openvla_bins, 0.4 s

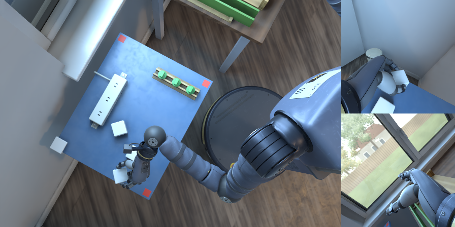R 251 -476 937, -98 18 8, -19 -98 -3, 96, tips 15 -12 123, 21 106 124, 4 106 125, -13 107 122, -28 104 102. L -176 224 1124, -72 24 65, -23 -97 10, 30, tips 15 -15 124, 15 -75 125, 6 -45 63, -11 -43 56, -22 -41 51. Base. Camera 1210, 1 -10 -99

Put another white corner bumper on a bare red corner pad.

128 128 128 128 128 128 255 128 128 128 128 128 128 128 128 128 128 128 128 128 128 128 154 148 126 130 123 71 40 128 128 128 128 128 128 128 128 128 128 128 128 128 128 128 128 128 128
